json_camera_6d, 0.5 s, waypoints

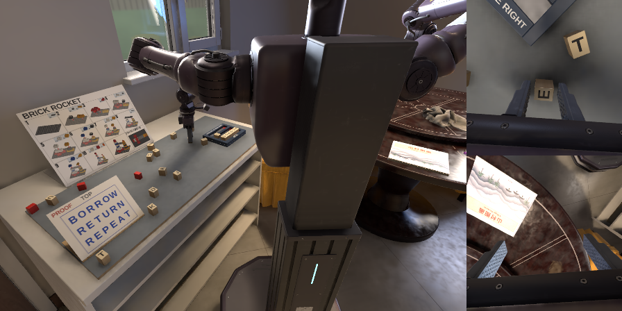R 646 -243 938, 1 85 53, -100 2 -2, 110. L -206 -89 1163, 0 85 53, 13 53 -84, 38. Base. Camera 582, -1 -85 -53
{"right": {"position": [0.646, -0.243, 0.938], "rotation": [0.026, 0.532, -0.846, -1.000, 0.022, -0.017], "gripper": 0.110}, "left": {"position": [-0.206, -0.089, 1.163], "rotation": [0.991, -0.074, 0.108, 0.131, 0.527, -0.840], "gripper": 0.038}, "base": [0.000, 0.000, 0.000]}

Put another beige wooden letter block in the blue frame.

{"right": {"position": [0.646, -0.243, 0.938], "rotation": [0.026, 0.533, -0.846, -1.000, 0.022, -0.017], "gripper": 0.110}, "left": {"position": [-0.206, -0.088, 1.163], "rotation": [0.991, -0.074, 0.108, 0.131, 0.528, -0.839], "gripper": 0.000}, "base": [0.000, 0.000, 0.000]}
